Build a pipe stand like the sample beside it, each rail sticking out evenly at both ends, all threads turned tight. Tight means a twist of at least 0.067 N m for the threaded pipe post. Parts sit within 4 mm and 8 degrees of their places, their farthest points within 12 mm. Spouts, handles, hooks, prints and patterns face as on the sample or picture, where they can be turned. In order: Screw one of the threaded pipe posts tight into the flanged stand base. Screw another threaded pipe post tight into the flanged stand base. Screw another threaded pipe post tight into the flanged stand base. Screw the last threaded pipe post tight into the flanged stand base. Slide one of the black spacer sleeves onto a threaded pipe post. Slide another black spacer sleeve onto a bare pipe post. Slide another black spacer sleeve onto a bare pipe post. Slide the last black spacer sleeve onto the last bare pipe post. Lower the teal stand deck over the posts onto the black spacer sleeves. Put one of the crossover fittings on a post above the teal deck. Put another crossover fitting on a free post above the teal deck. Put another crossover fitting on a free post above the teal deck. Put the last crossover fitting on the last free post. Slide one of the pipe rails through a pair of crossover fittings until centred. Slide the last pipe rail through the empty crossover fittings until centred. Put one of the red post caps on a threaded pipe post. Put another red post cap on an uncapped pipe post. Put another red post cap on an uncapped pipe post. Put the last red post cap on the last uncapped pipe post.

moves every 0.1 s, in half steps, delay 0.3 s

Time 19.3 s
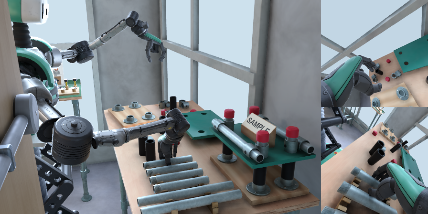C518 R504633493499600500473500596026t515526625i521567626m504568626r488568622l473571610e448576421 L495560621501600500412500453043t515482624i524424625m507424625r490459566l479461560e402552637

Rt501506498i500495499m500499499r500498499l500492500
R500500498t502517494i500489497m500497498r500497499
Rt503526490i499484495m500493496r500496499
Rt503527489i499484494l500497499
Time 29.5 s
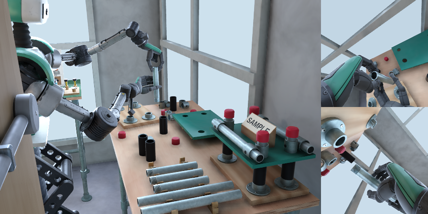C518 R495595621592496539461506592043t515518624i521576625m504576626r488577622l473577609e448596497 L495572621500600500412500453019t515471624i524437625m506438625r490458556l478458551e399557639

hold
Re506494499
R483498493e512494490
R458500482e509504477
R439502475 L494496511500502500500
R436502470 L483496532500504502500
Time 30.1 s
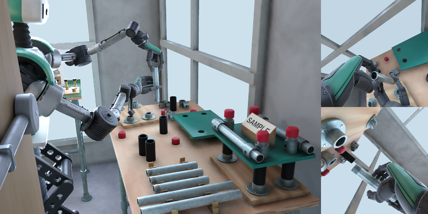C518 R495595621592496539462506592044t515517624i521576625m504576626r488577622l473579609e448595497 L495572621500600500412500453019t515471624i524437625m506438625r490458556l478458551e399557639

R449500478 L470496556499508504500
R473500490 L459498575499512506500
L451498586499512506500e440490524
L447498585499510504500e434488523
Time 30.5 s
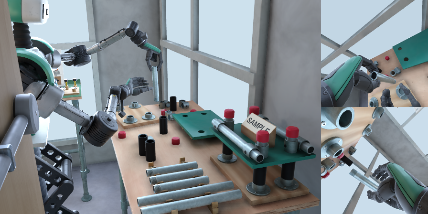C518 R482595615592497539461506592044t515517624i521576625m504576626r488577622l473579609e448599491 L492572627499600500410499456019t515471624i524437625m506438625r490458556l478458551e395557641

L442498582500510502500t503478493i497513496m499511496r500499499
L438498578500510500500t503477492i497514496
L434496575501508496500
L431498573501506494500m500511495
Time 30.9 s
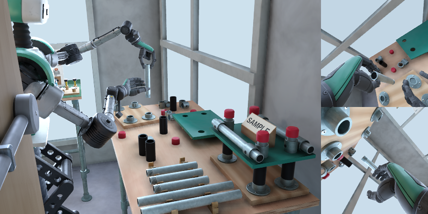C518 R481596615592497539461506592044t515517624i521576625m504576626r488577622l473579609e448599490 L481573645496600499407496463019t515471624i524437625m506438625r490458556l478458551e381556646

L434498565501504494500t502476492i498514495
L444496552501504494500
L463496533t502475491
L484496514
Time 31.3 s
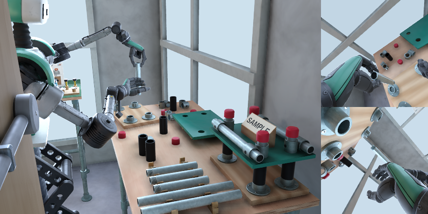C518 R481595615592496539461506592044t515517624i521576625m504576626r488577622l473579609e448599490 L467573661499600500405499468018t515471624i523437626m506438625r490457556l478458551e365553647

hold
L500496498
hold
L498502498
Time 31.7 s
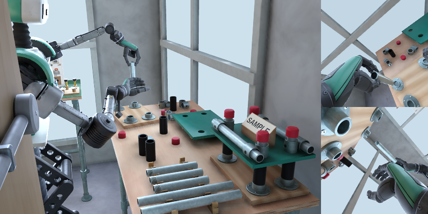C518 R481595615592496539462506592044t515517624i521576625m504576626r488577622l473579609e448599490 L462573666501600500405501469018t515471624i524437626m506438625r490457556l478458551e359552647

L498510498498500500500
L500518498
L501520496
L501516496
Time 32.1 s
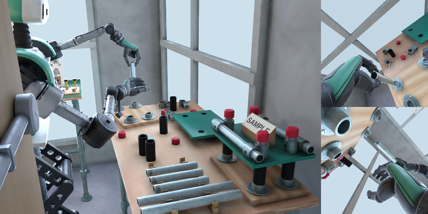C518 R481595615592496539462506592044t515517624i521576625m504576626r488577622l473579609e448599490 L462574665501600500405501469018t515471624i524437626m506438625r490457556l478458551e359552647

hold
hold
hold
hold
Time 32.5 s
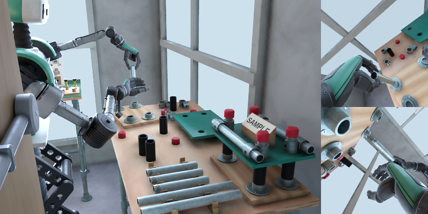C518 R481595615592497539462506592044t515517624i521576625m504576626r488577622l473579609e448599490 L462578665501600499405501469018t515471624i524437626m506438625r490457556l478458551e358552647

hold
L500494498
L500492498
hold
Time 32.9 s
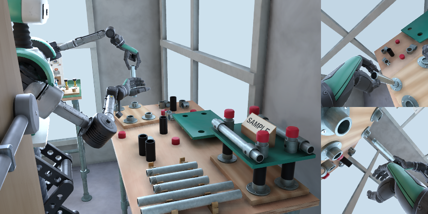C518 R481595615592497539462506592044t515517624i521576625m504576626r488577622l473579609e448599490 L462578665501600499405501469018t515471624i524437626m506438625r490457556l478458551e358552647

hold
hold
L498514498500500502500
L498530498
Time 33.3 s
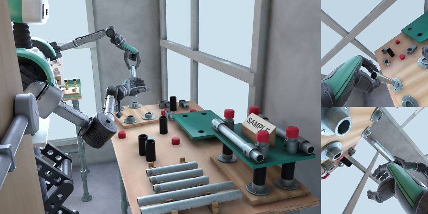C518 R481595615592497539462506592044t515517624i521576625m504576626r488577622l473579609e448599490 L463577665501600499405501469018t515471624i524437626m506438625r490457556l478458551e358552647

L498534498
L500526500
L498520498
L498514498
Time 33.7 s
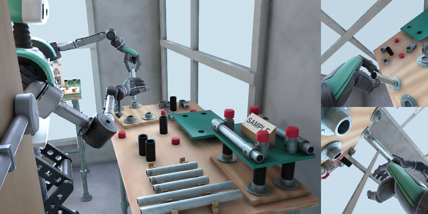C518 R481595615592497539462506592044t515517624i521576625m504576626r488577622l473579609e448599490 L462582665500600499405500469018t515471624i524437626m506438625r490457556l478458551e357552647

L500510498
L500510500
L500510500
L498506500
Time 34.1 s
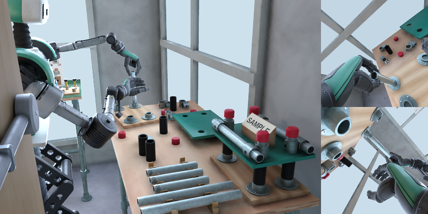C518 R481595615592496539462506592044t515517624i521576625m504576626r488577622l473579609e448599490 L462587665500600499405500469018t515471624i524437626m506438625r490457556l478458551e356552647

L498502498
hold
hold
hold
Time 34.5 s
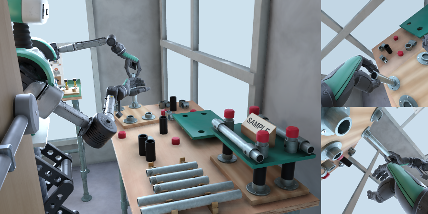C518 R481595615592497539462506592044t515517624i521576625m504576626r488577622l473579609e448599490 L462589665500600499405500469018t515471624i524437626m506438625r490457556l478458551e356552647

R504502474497500508500t500505500i500496500m500496499r500495500l500495500 L498498498t501487497i499507498m500506498
R510506445495502518500 L496500497502500498500t500501500i500501500m500501500
R516508417492502525500i500496500m500496500l500496500 Li500499500m500499500
R518510404489504531500t500506499i500498500m500498500 L499498496500494500500t500501500i500498500m500499500
R519510396489504533500t500501500e534472408 L499498496500462502500t500502499i499498499m500498499
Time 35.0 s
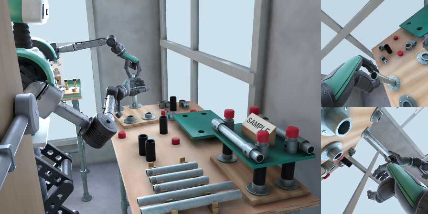C518 R482596612592501539461506592040t515519624i521575625m504574625r488575622l473577609e450599485 L462590665500600499405500469019t515472624i524437626m506438625r490457556l478458551e355552647

R519512396489504535500t500507499i500496500m500498500 L498498498500428500500t500503500i500498500m500498499
R523512396489504535500t500498500i500500501m500501500 L500498498500410500500t500505500i500494500m500494499r500501504l501502502
R523514396489504535500m500501500 L500500498500406500500t500498501i500501500m500500499r500502510l501503509
R523512396489504535500i500502500m500501500 L502500500502404500500t500495501m500501500r500502510e571524500
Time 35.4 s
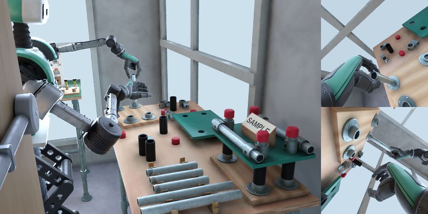C518 R485599595591520536462504592033t515524624i521572625m504571625r488572622l473574609e455596472 L462590665500600499409500459024t515473624i524434626m506435626r490457556l478458551e356552647

R523514396489504537500 L502500500502418502500i500502499m501500500
R525512397489504537500 L500498500502490502500t501496499i500503499m500501500
R525514397489506535500 L498502500500566502500t502487496i499508498m500506498r500500499l500499498
R523512396489506535500 L494500501500606500500t502478492i499513497m499512496r500500497l501500497
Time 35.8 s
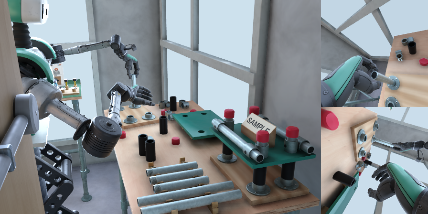C518 R489603573583545532463503593034t515523624i521572626m504572625r488572622l473574609e459588452 L462590665501600499455500411026t515474625i524433626m506433625r490459564l479461558e365556647

R521512398489504535500 L494498501500614500500t502472489i498514496m499514495
R525512401489504535500 L498498502500610500500t502474490r500500497l501499497
R526514405489504533500 L500498502500606498500i498514495r500500497l501500497
R524514404489504533500 L499498504498604498500
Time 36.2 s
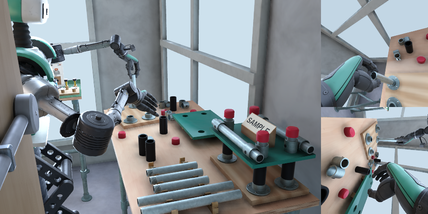C518 R493607550570567525465501594035t515522624i521572625m504572625r488572622l473574609e457576433 L462590664500600499433499426019t516469624i524436625m506434625r490460565l479461558e360554647

R524514406489504533500 L499498504498604498500t501478492i498512496m500511496r500500498l500500498
R524514404489504533500 L499498504500608498500t500489497i499505499m500505498r500500499l500499500
R527516401489504535500 L501498504500612498500t500500499i499500500m499500500r500500501l500500501e589524499
R527516399489504535500 L502500502498614498500t500501500i500499500m500499500
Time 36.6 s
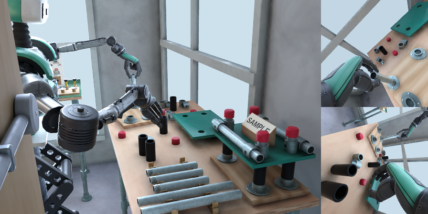C518 R497610530552583518467500595035t515522624i521572625m504572625r488572622l473574609e451568421 L462590664499600499400499494018t516469624i524437625m506435625r490460561l479461555e357553647

R527516399489504535500 L502500502498614500500t500502500i500499500m500499500
R527516397489504535500 L502500500500558500500t499502500i500498500m500498500
R527518397489504535500e502492500 L502498498500470500500t499503500i500497500m500497500
R519516408489502531500 L496498499500410500500t499503500
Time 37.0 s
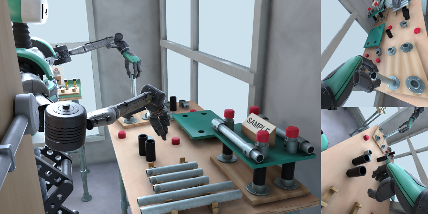C518 R502615506528596509470500595035t515522624i521572625m504572625r488572622l473574609e446564415 L462590665501600500433501574022t517471624i524435625m505433625r490460561l479461555e381558645

R515510425490502525500 L494496499500390498500i500498500m500499500
R509508451493502517500 L496498497500390498500i500498500m500499500r500500502l500500502
L501498496500394498500t499502500
R503502496 L503500496500396498500r500500502
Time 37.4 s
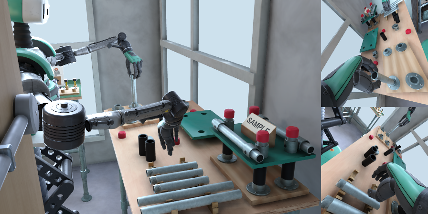C518 R506618485505600502472499596035t515522624i521572625m504572625r488572622l473574609e446563415 L462590665500600500416500555028t516474624i524432625m506430625r490460562l479461555e367557647

L502500498500396498500m501500500r500500502l500500502
L502500498498396498500r500500502
L500498500500392500500i500499500l500500502
L502498500500388500500t500496500i500504500m500504500r500500501
